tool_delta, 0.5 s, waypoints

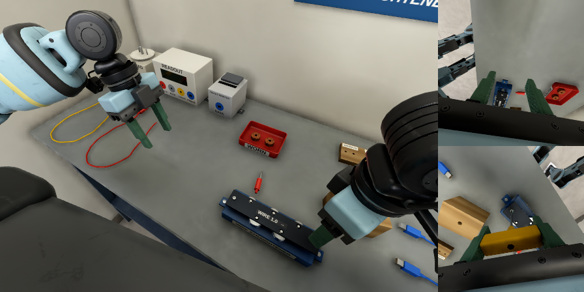R 194 337 112, 1 100 0, -86 1 -51, 75. L -143 326 314, 28 94 -18, 51 1 86, 54. Base. Camera 484, 0 76 65, 100 0 0

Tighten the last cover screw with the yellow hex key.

R500500503500501633489 L500500500500499501500 B500500500
